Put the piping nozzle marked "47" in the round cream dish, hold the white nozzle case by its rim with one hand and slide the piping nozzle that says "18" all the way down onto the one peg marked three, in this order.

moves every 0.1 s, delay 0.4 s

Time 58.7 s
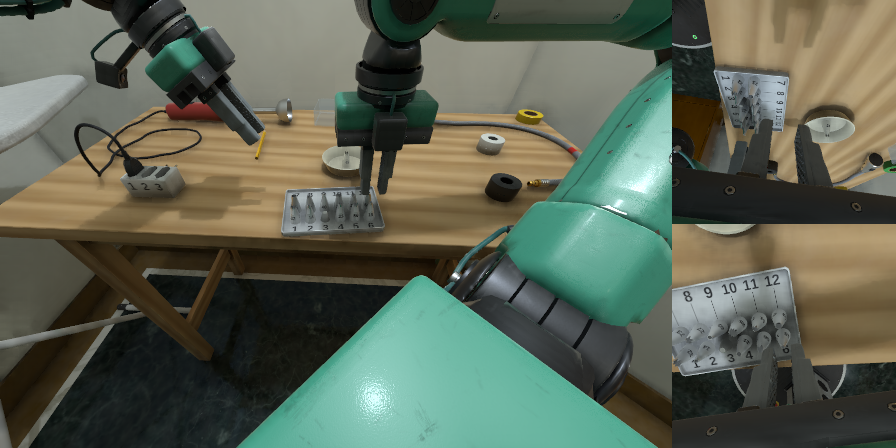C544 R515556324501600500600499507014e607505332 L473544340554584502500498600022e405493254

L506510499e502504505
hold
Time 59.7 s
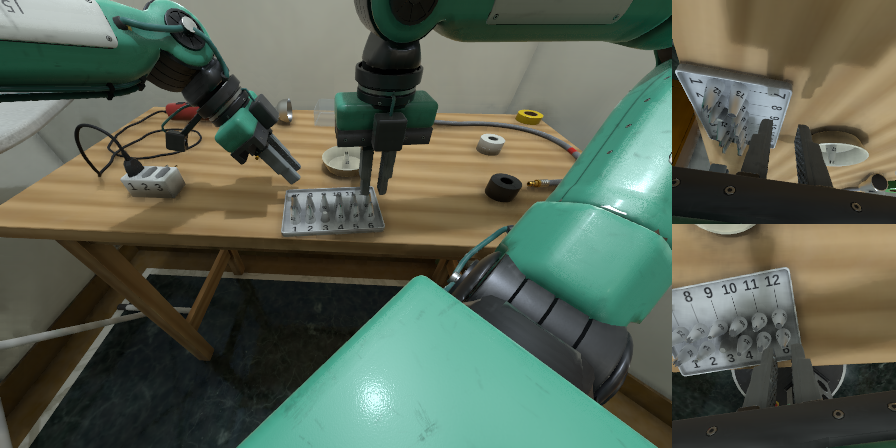C544 R515556324501600500600499507014e607505332 L484560341557582504493500600022e407497259

hold
L500506499
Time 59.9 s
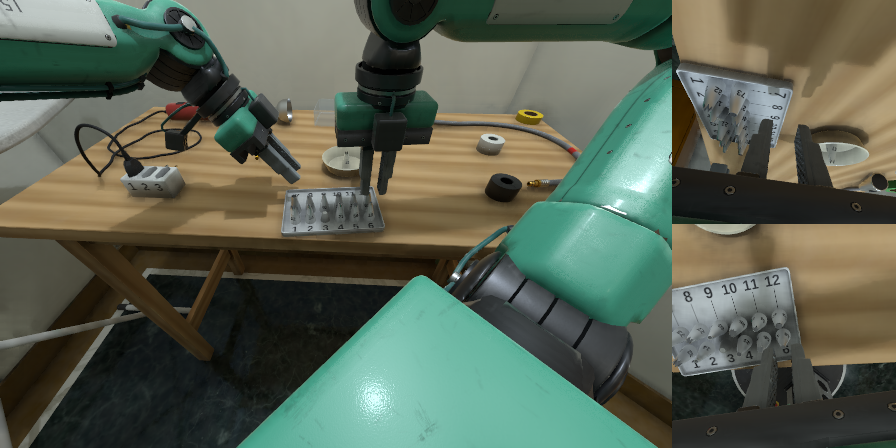C544 R515556324501600500600499507014e607505332 L484560341557582504493500600022e407497259

L499513500
L499514500500501499500
L499511499
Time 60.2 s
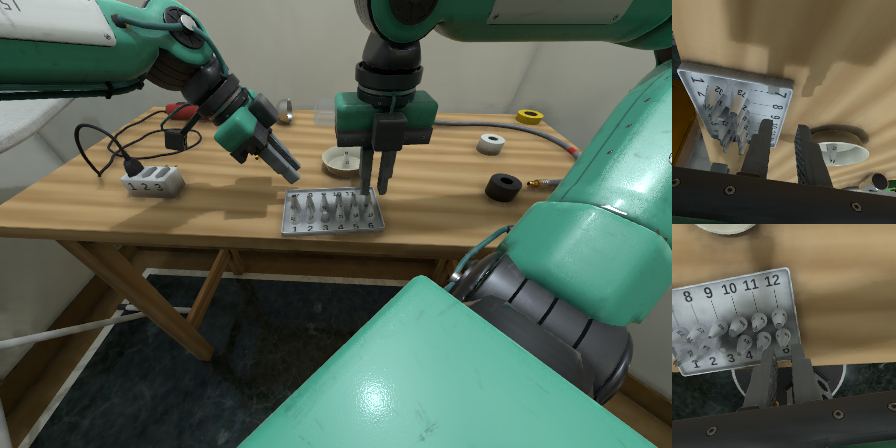C544 R515556324501600500600499507014e607505332 L484560341557582504493500600022e406497259

L499509499500500500500
L500508499
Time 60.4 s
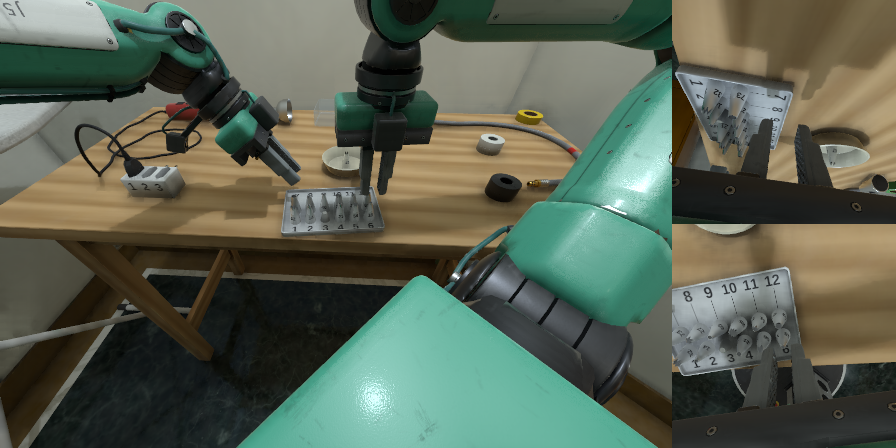C544 R515556324501600500600499507014e607505332 L484562341557582504493500600022e406498259

L500505499
L500501499
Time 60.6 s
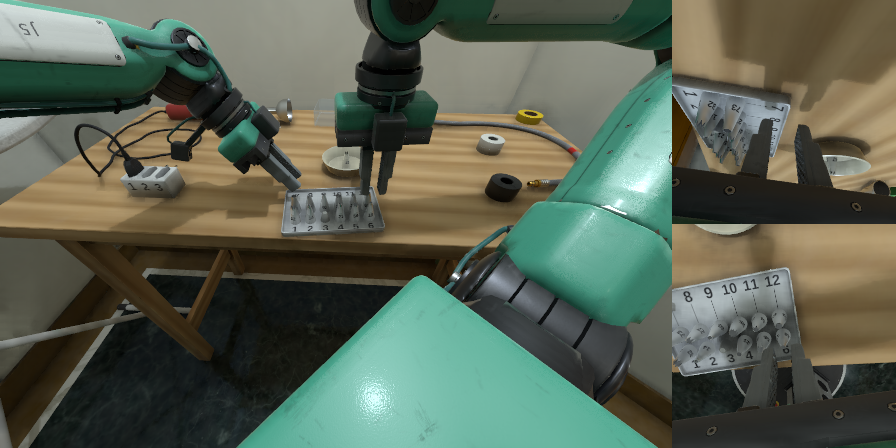C544 R515556324501600500600499507014e607505332 L484565341558582503494500600022e406499260

hold
L500498499500500500496
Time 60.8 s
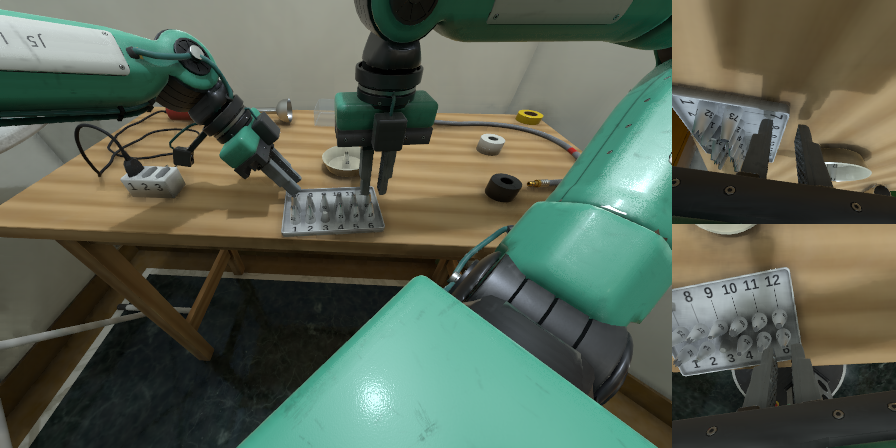C544 R515556324501600500600499507014e607505332 L484567341558582503494500600022e405501261

hold
L500499498500500500496
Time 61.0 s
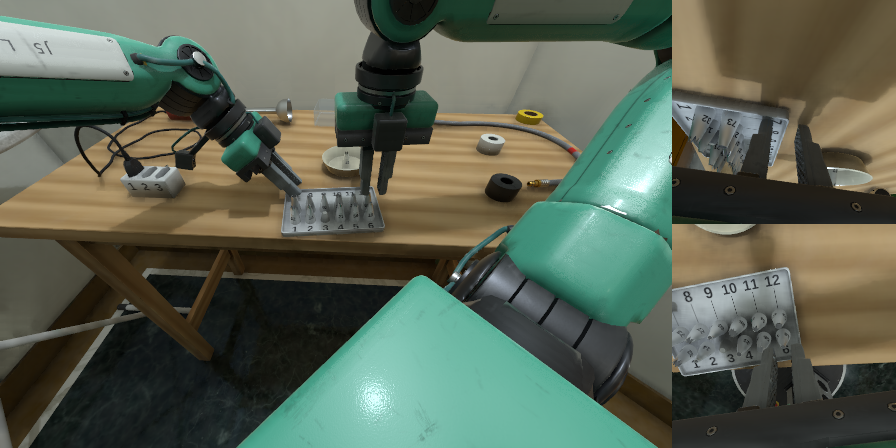C544 R515556324501600500600499507014e607505332 L484568341557582503494500600022e405501261

hold
L500499499500500500496
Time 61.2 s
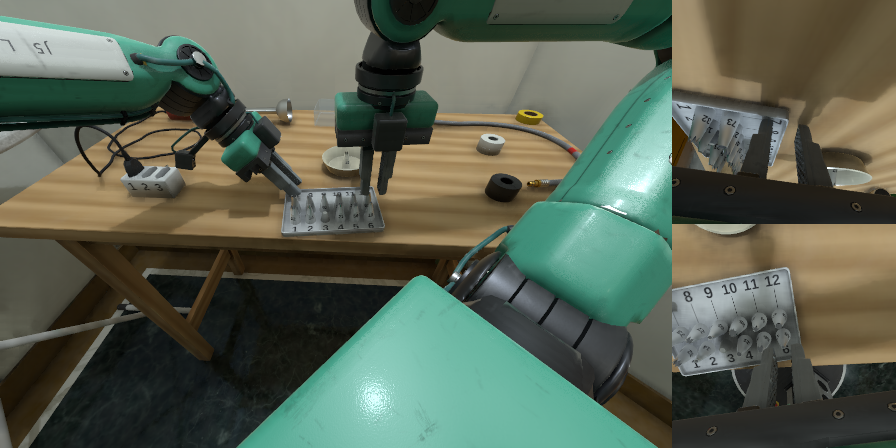C544 R515556324501600500600499507014e607505332 L484568341557582503494500600020e405501261

hold
L500499499500500500497
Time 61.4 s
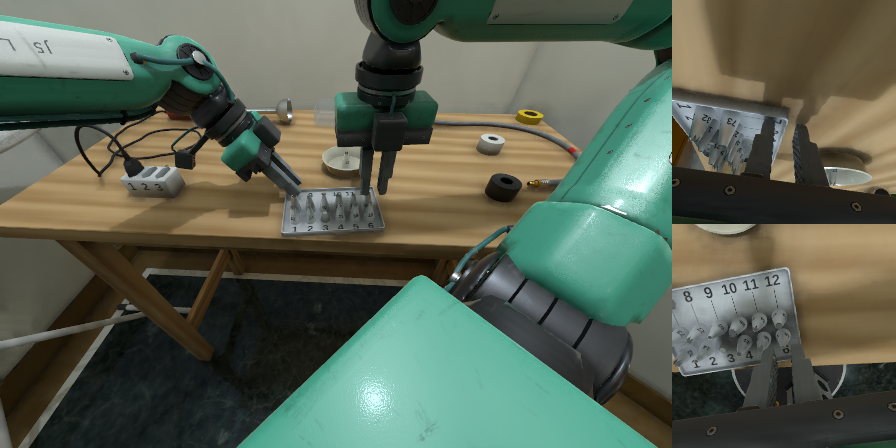C544 R515556324501600500600499507014e607505332 L484568341557582503494501600014e405501261

hold
L500499499501500500497
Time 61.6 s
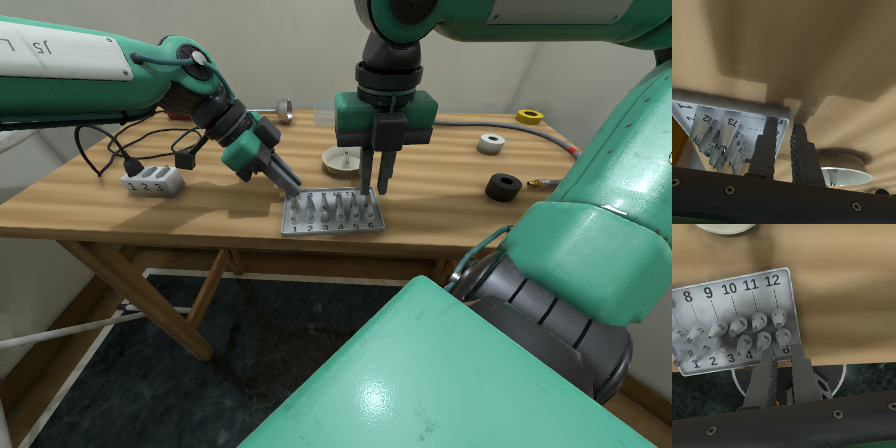C544 R515556324501600500600499507014e607505332 L484568341557582503494501600010e405501261

hold
hold
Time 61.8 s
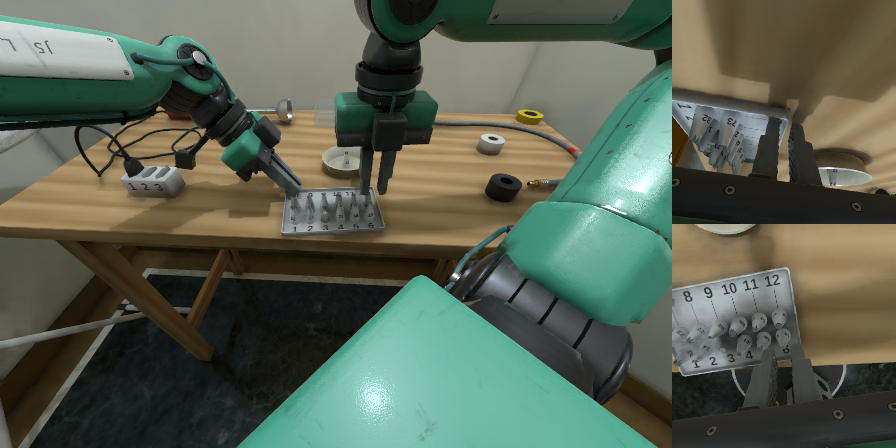C544 R515556324501600500600499507014e607505332 L484568341557582503494501600004e405501261

hold
R499506498
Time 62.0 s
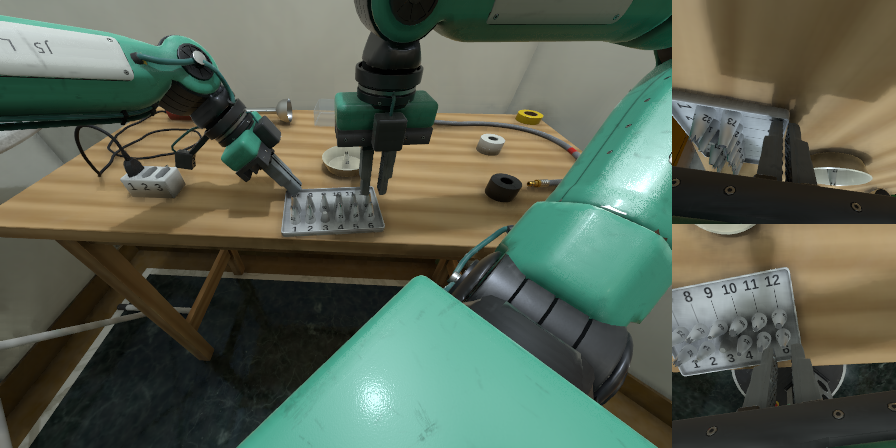C544 R515556324501600500600499507014e607505332 L484568341557582503494501600002e405501261

R499512498 L500499499500500500506
R499514499
R500512499
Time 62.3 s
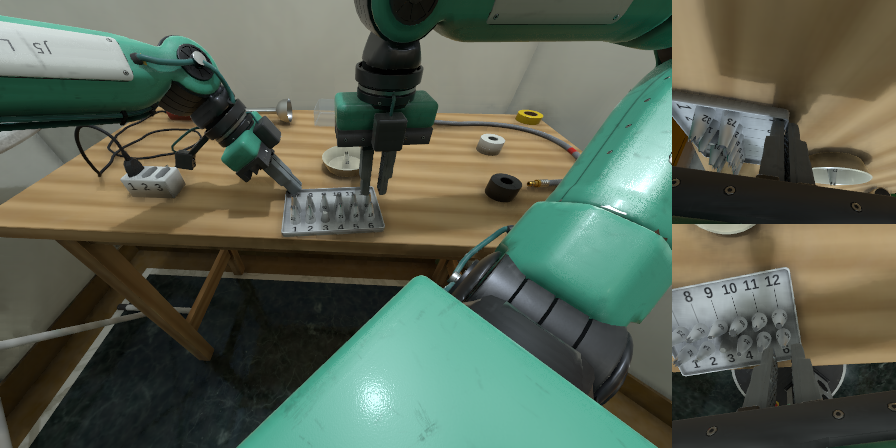C544 R515556324501600500600499507014e607505332 L484568341557582503494500600002e405501261

R500511498
R500509498 L500499498
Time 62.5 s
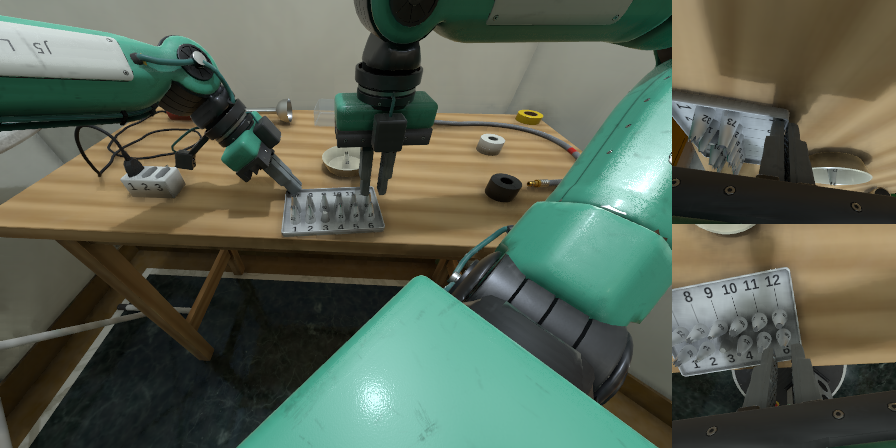C544 R515557324501600500600499507014e607505332 L484568341557582503494500600002e405501261

R500505499
hold
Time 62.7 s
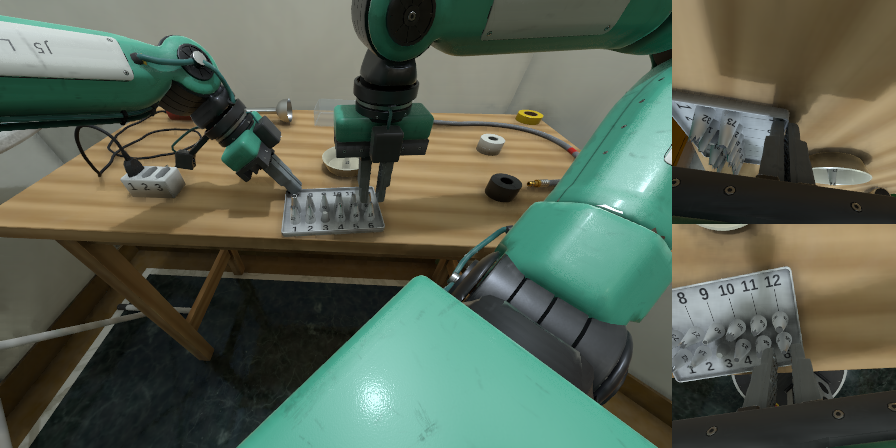C544 R515561324501600500600499507014e606506333 L484568341557582503494500600002e405501261

hold
R500499499500500501497
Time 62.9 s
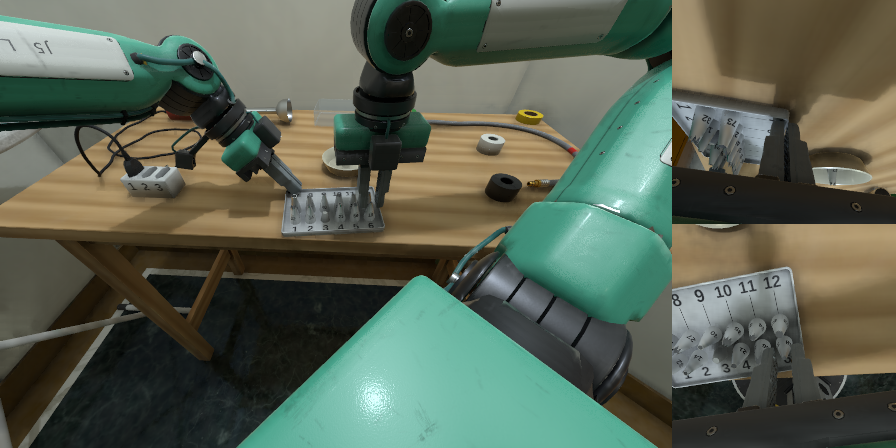C544 R515563324501600500600499507014e606507333 L484568341557582503494500600002e405501261

hold
R500499499500500500497
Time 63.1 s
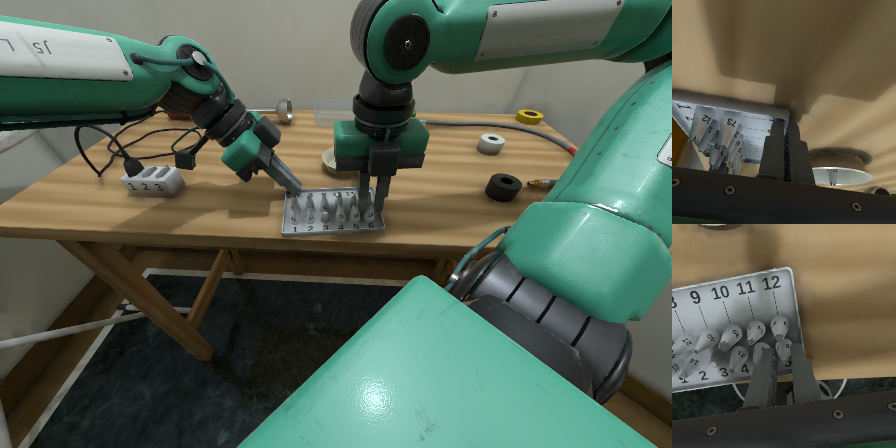C544 R515565324501600500600499507014e606507334 L484568341557582503494500600002e405501261

hold
hold
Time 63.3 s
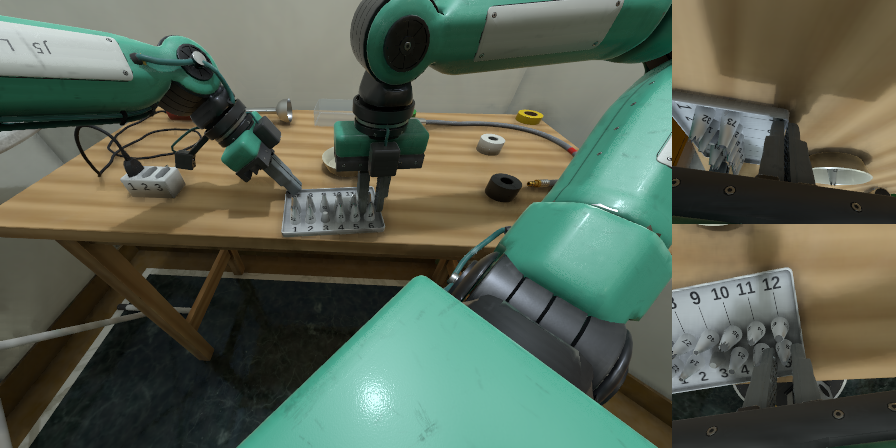C544 R515565324501600500600499507014e606507334 L484568341557582503494500600002e405501261

hold
R500491499
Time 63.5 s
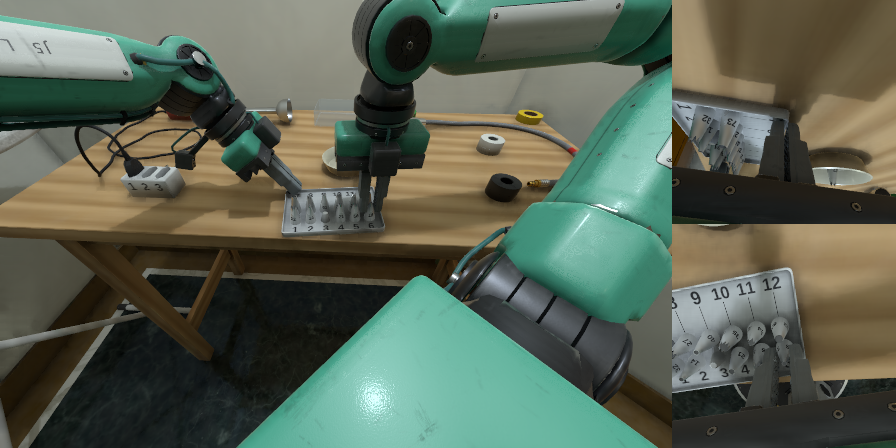C544 R515565324500600499600500507011e607508334 L484568341557582503494500600002e405501261

R500483499
R500476498e499495496
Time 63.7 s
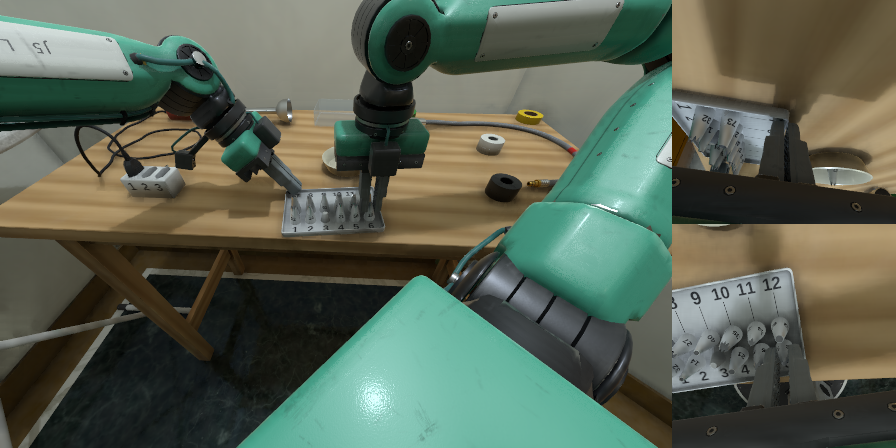C544 R515565324500600499600500507009e607507334 L484568341557582503494500600002e405501261

R497474498
R486478498
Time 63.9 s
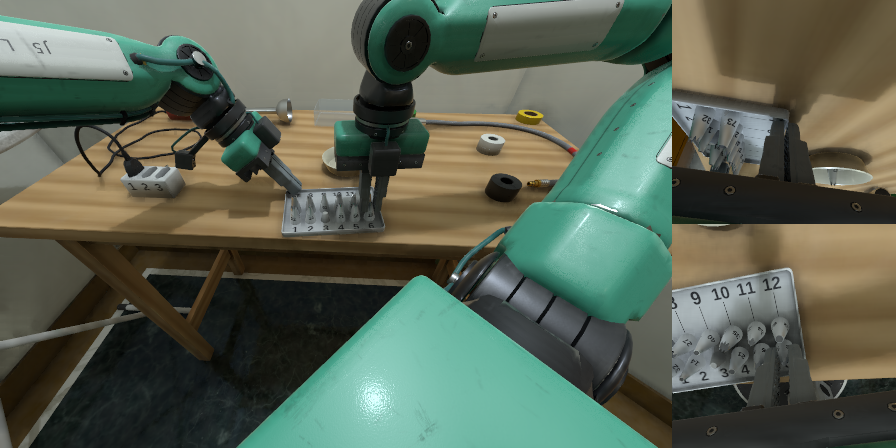C544 R515565324500600499600500507009e607507334 L484568341557582503494500600002e405501261

R473485496
R464493495
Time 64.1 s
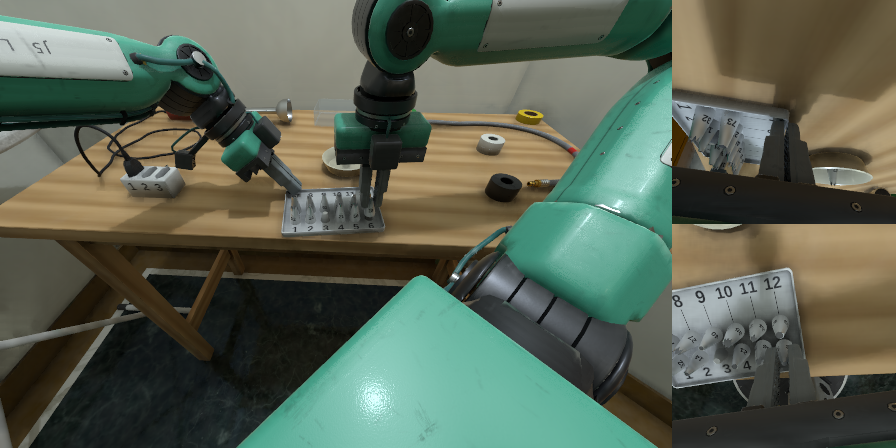C544 R515561324500600499600500507009e607506333 L484568341557582503494500600002e405501261

R462499495
R472507497
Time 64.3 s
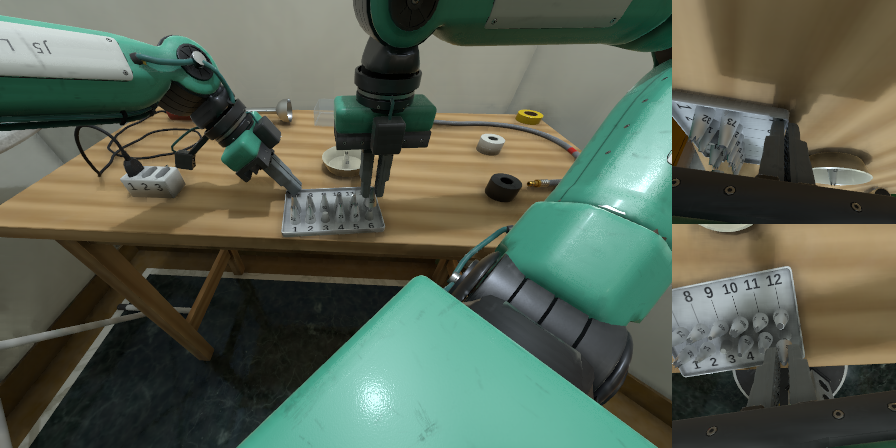C544 R514556324500600499600500507009e606505332 L484568341557582503494500600002e405501261

R484512498
R494509498
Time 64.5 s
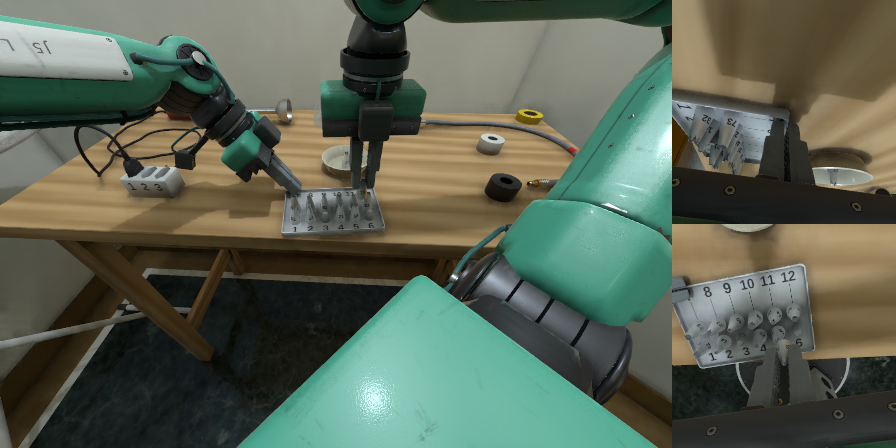C544 R509553324500600499600500507009e601498330 L484568341557582503494500600002e405501261

hold
hold
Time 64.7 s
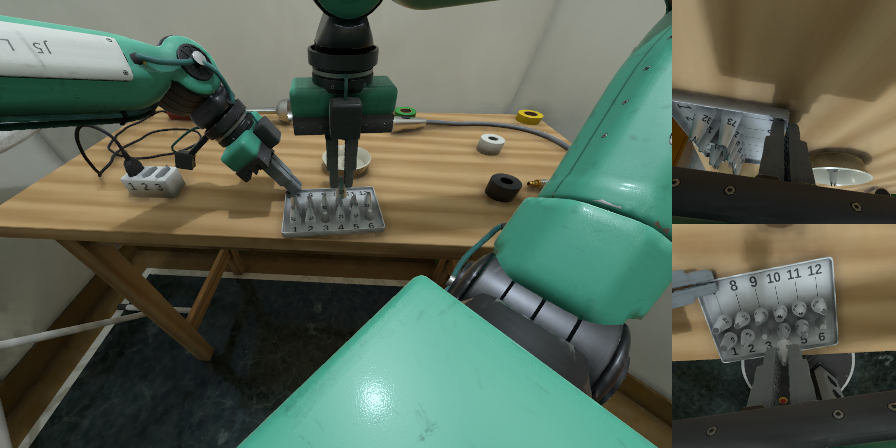C544 R501552323501600500600499507009e593490330 L484568341557582503494500600002e405501261

R500499499
R500500499
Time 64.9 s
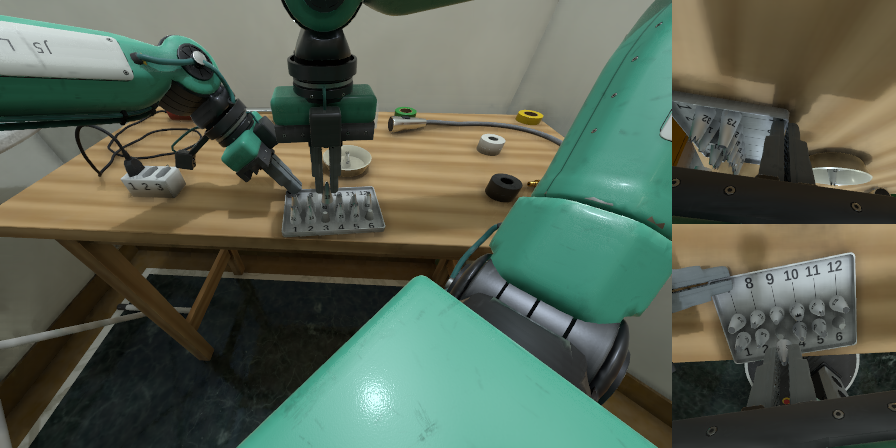C544 R497555323501600499600499507009e589487330 L484568341557582503494500600002e405501261

R500506500
R501511501e499506507
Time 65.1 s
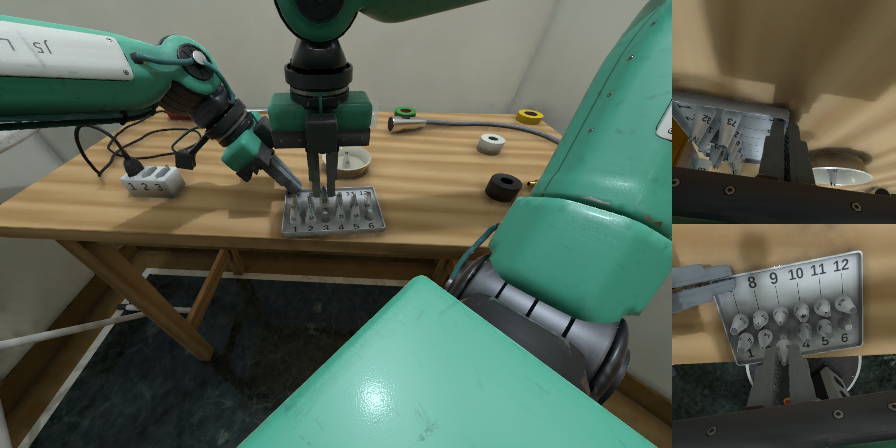C544 R497556323500600499600500506009e588487330 L484568341557582503494500600002e405501261

R501512500
R500509499
R500508499
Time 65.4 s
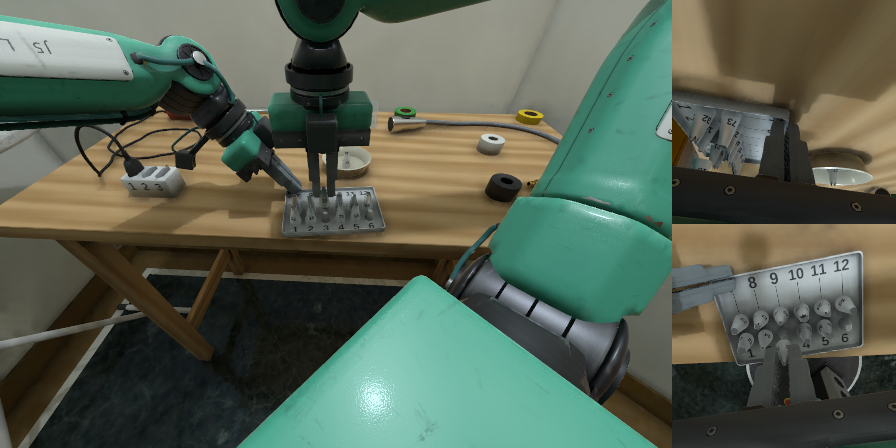C544 R497556323500600499600500507009e588487330 L484568341557582503494500600002e405501261

R500508499
R500508499
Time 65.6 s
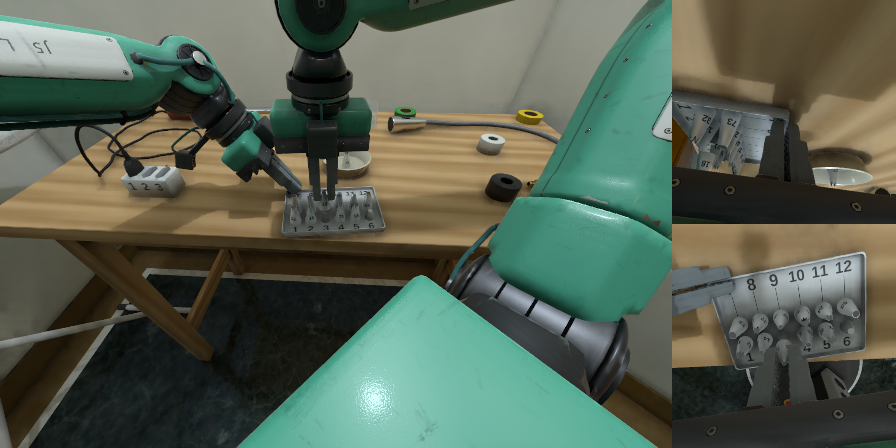C544 R497559323500600499600500507009e588488332 L484568341557582503494500600002e405501261

R500507499
R500504499
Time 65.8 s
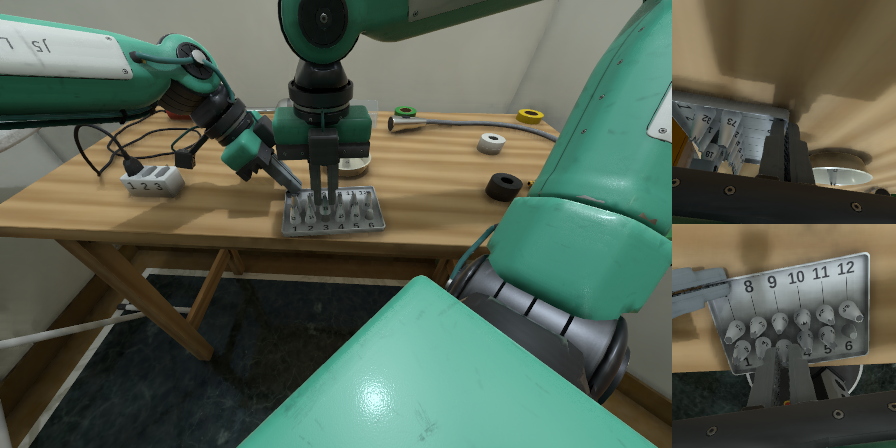C544 R497561323500600499600500507009e587489332 L484567341557582503494500600002e405501261

hold
hold
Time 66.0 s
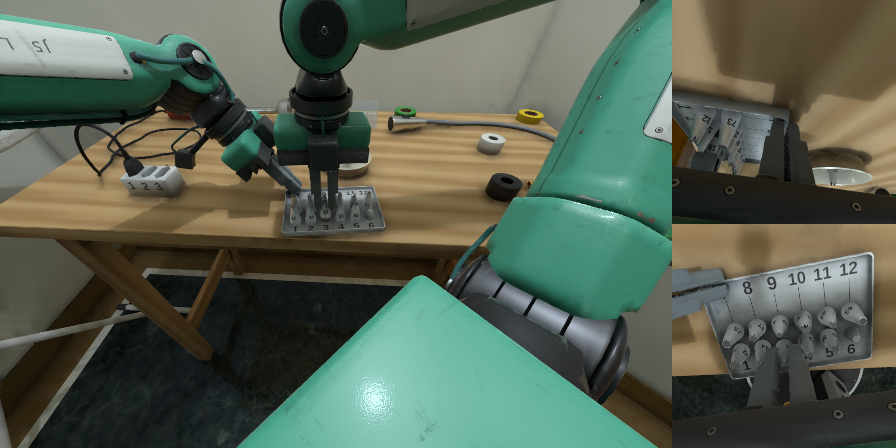C544 R497563323500600499600500507009e587489333 L484567341557582503494500600002e405501261

R500501499500500500504
hold
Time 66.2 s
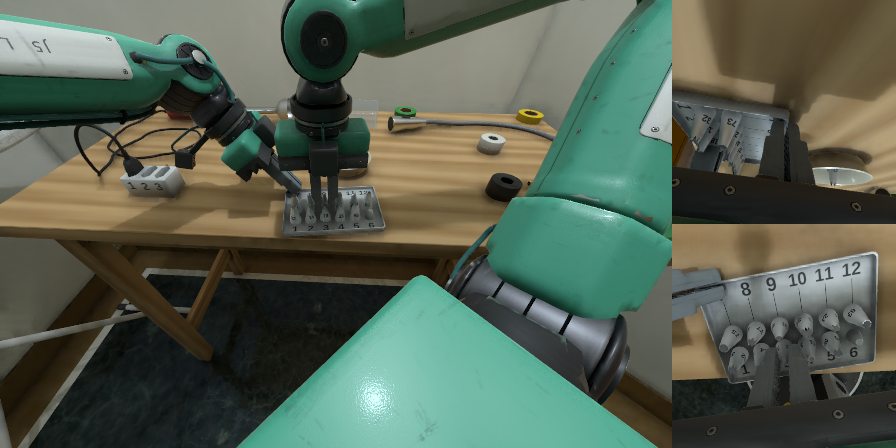C544 R497564323500600499600500506009e587489333 L484567341557582503494500600002e405501261

R500498499
R500491498
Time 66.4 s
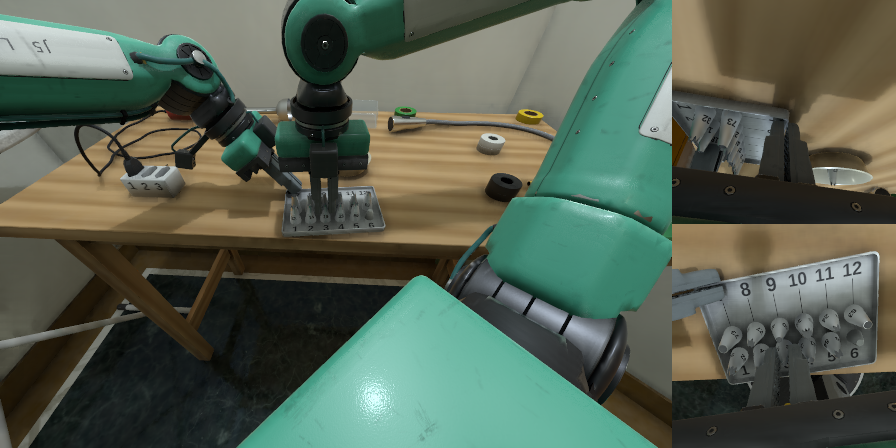C544 R497564323500600499600500506009e587489333 L484567341557582503494500600002e405501261

R500484498 L500499499500500500518
R500479499
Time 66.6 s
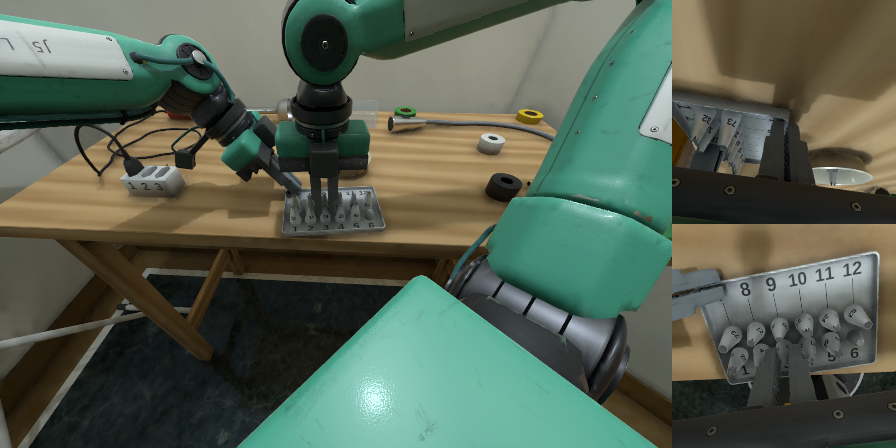C544 R497565323500600499600500506013e587489333 L484567341557582503494500600002e405501261

R504473499500500500540
R510467500500500500540
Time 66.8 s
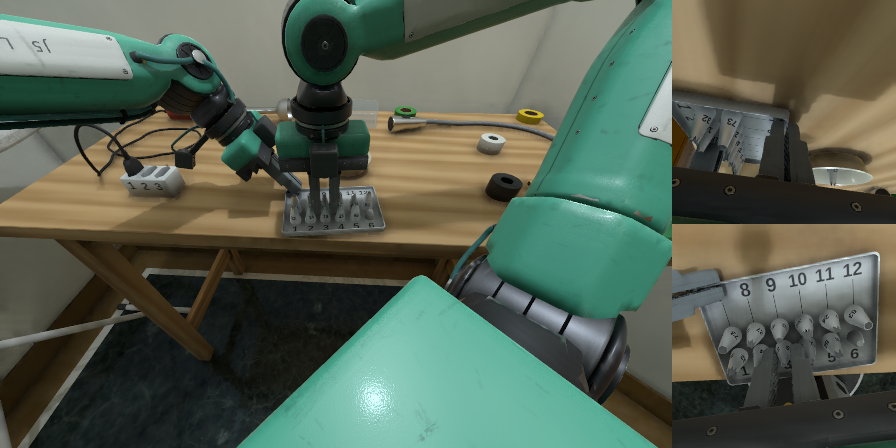C544 R497564323500600499600500506013e587489333 L484567341557582503494500600002e405501261

R521468500500500500540
R534476501500500500540e533524498
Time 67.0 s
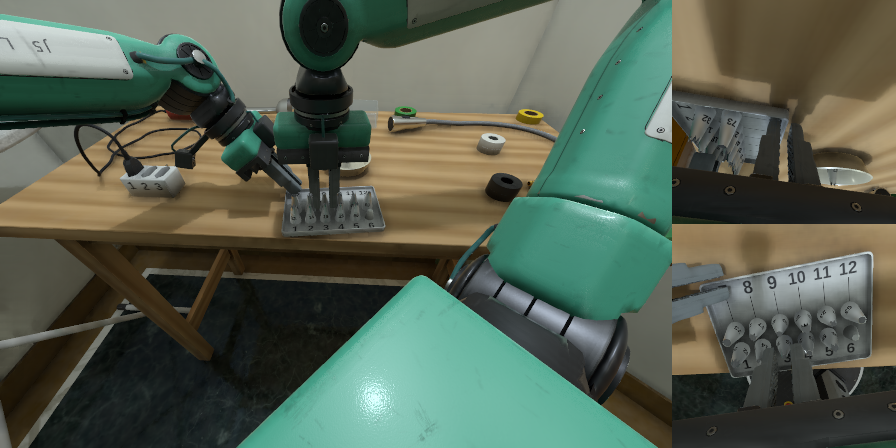C544 R497560323500600499600500506013e587489332 L484567341557582503494500600018e405501261

R542484502500500500540e537535502
R545487502500500499540e537539502
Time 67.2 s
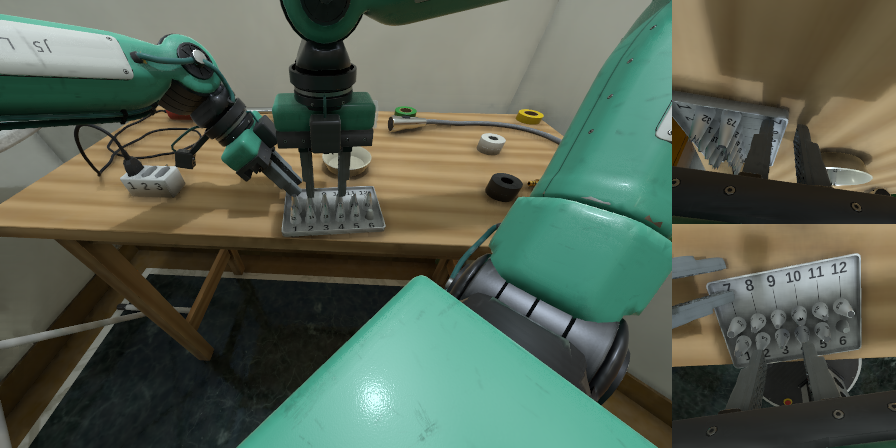C544 R498554323500600499600500507045e589488331 L484567341558582503494500600020e405501261

R544488502501500499540e533541502 L500494499
R543487502501500499540 L499485498
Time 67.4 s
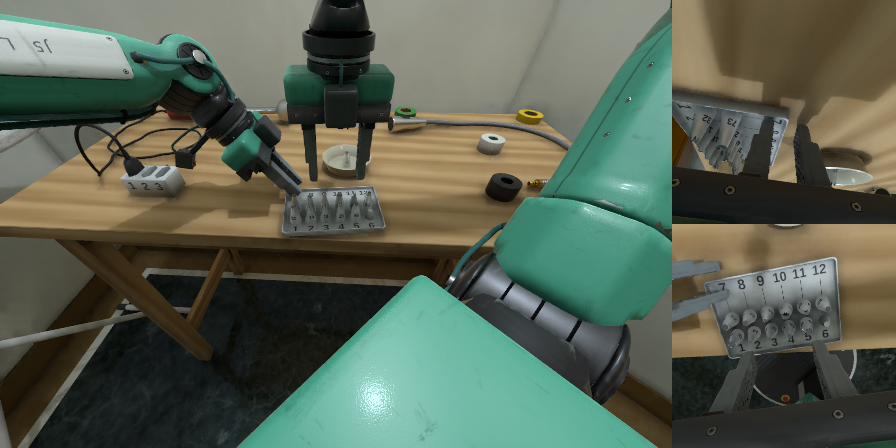C544 R503548324500600499600500506053e594490329 L484567341558582503494500600020e405501261

R538489501500501499540 L498477498500500500540e505490495
R528492501500501499527 L497473498500500500540
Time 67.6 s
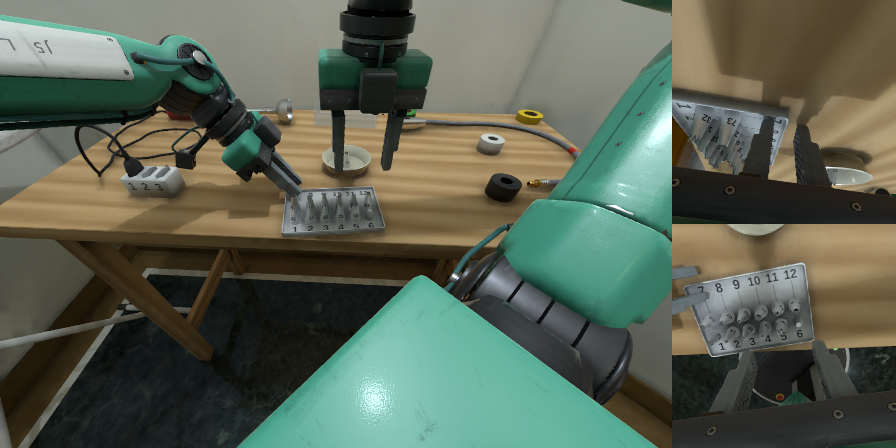C544 R512545324499600499600501507053e603498329 L484568341557582503494500600020e405501261

R517495500 L493469498500500500540
L485465498500500500540
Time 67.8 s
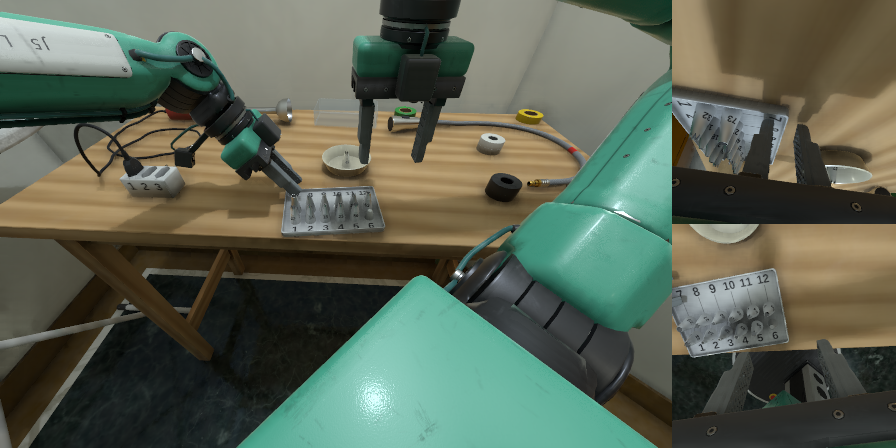C544 R521543325499600500600501507072e610507329 L484566341558582503494500600020e405501261

L480463498500500500540
L480464497500500500525e497492490
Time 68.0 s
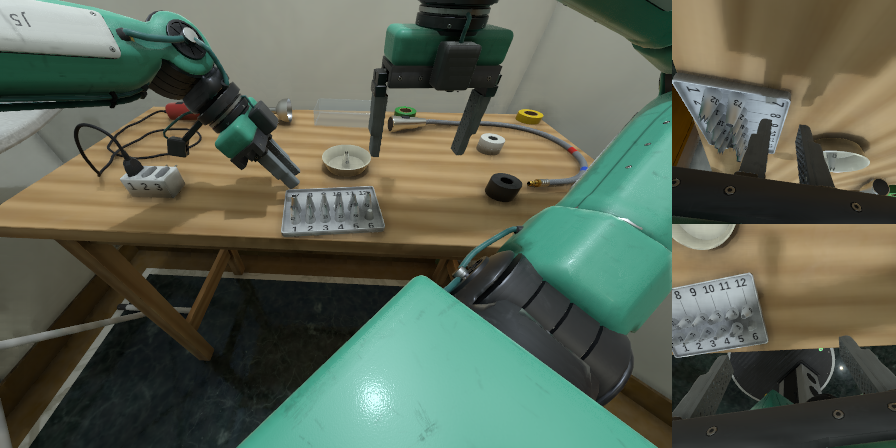C544 R529541325499600499600501506110e615515330 L483561341557582503494500600035e406499259

L483470497e499493492
L488478498e500496495
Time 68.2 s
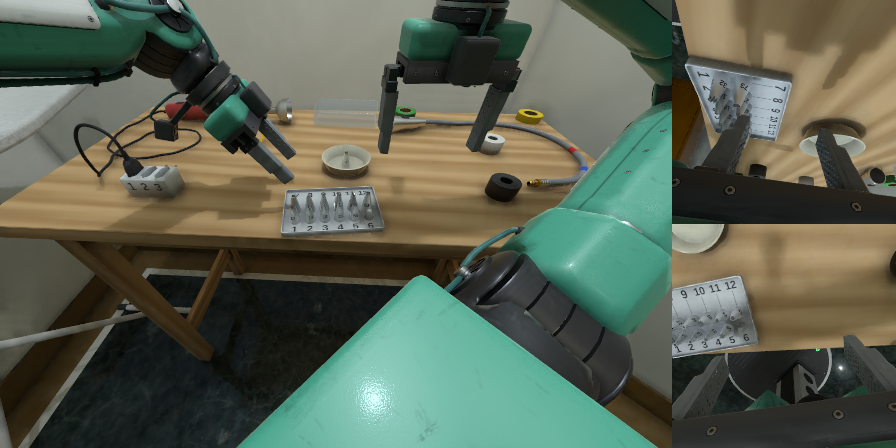C544 R532540325499600499600501506110e617520330 L481554341557582503494501600074e406497258

L492487499
R500499499 L497494498
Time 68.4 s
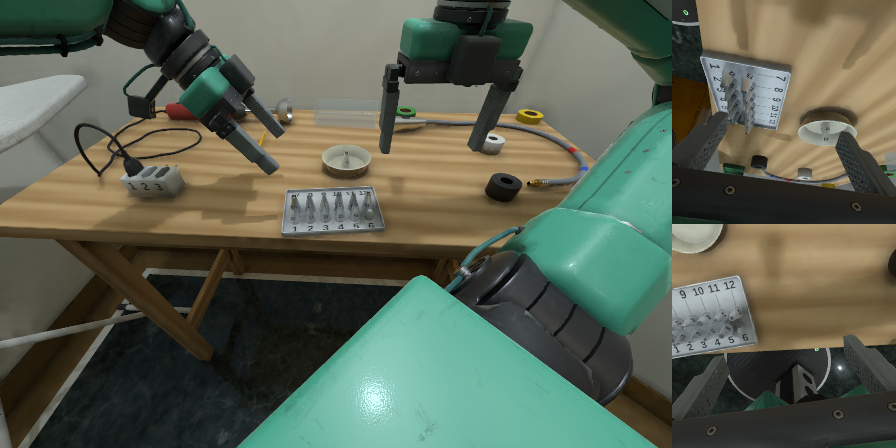C544 R532540325500600499600500506110e617520330 L477547341557582503494500600110e405495255

L500498498
hold
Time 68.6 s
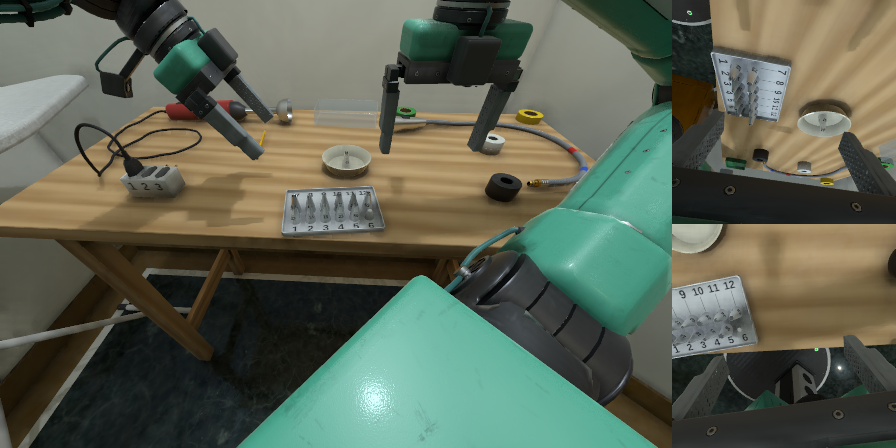C544 R532540326500600500600500506110e617519331 L473541340557582503494501600110e404493253

L500499499
hold
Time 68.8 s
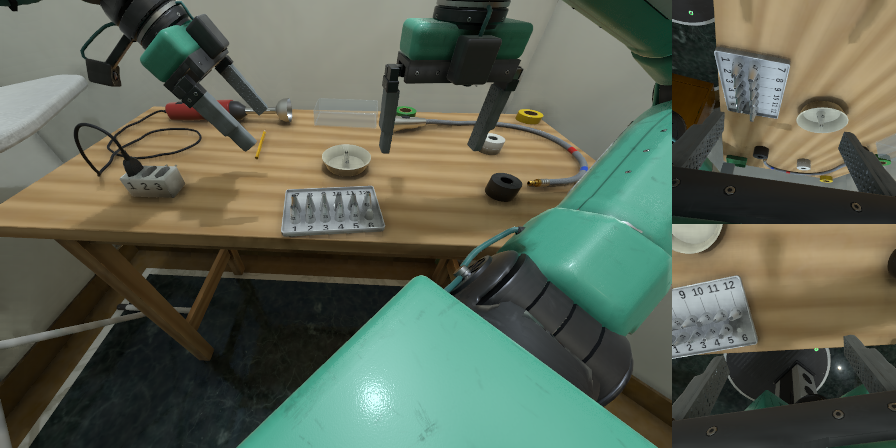C544 R532540326500600499600500506110e617519330 L472539340557582503494501600110e404492252

hold
hold
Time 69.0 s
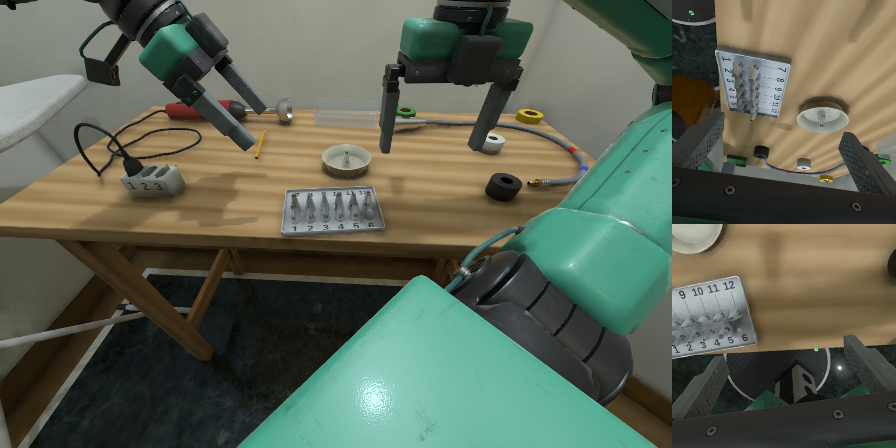C544 R532540326500600499600500506110e617519330 L472538340557582503494501600110e404492252

hold
hold
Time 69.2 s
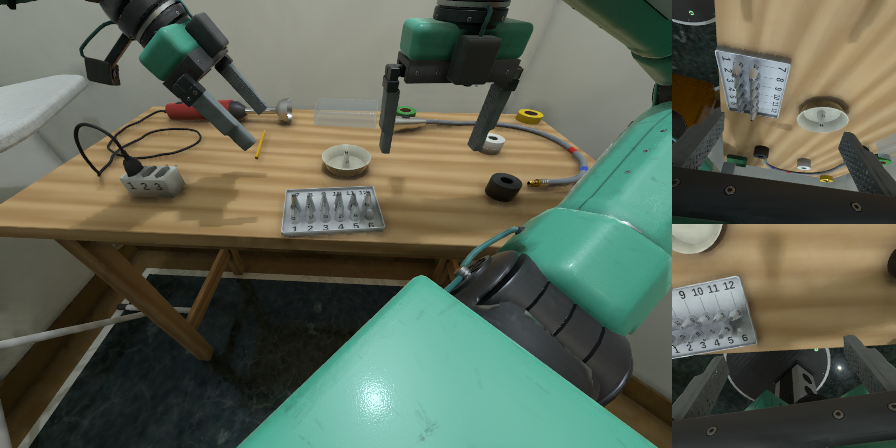C544 R532540326500600499600500506110e617519330 L472538340557582503494501600110e404492252

hold
hold
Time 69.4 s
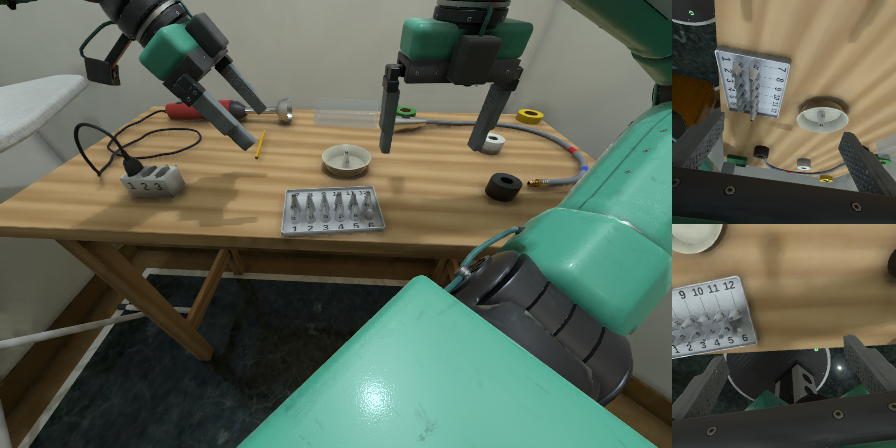C544 R532540326500600499600500506110e617519330 L472539340557582503494501600110e404492252

hold
hold
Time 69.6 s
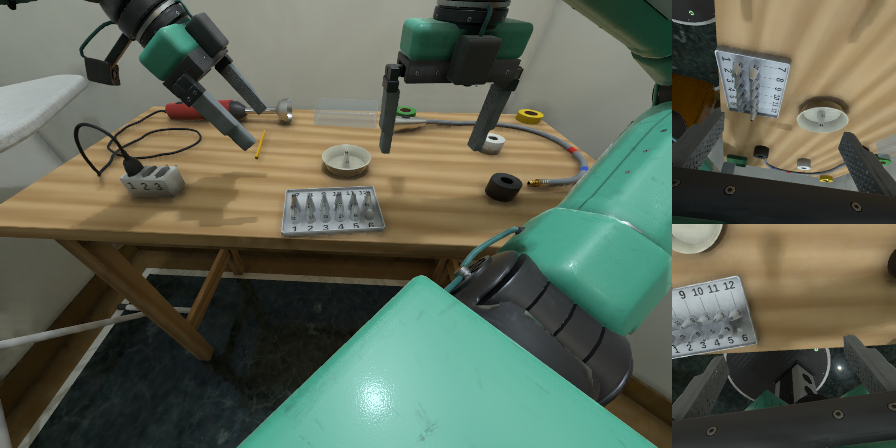C544 R532540326500600499600500506110e617519330 L472539340557582503494501600110e404492252

done
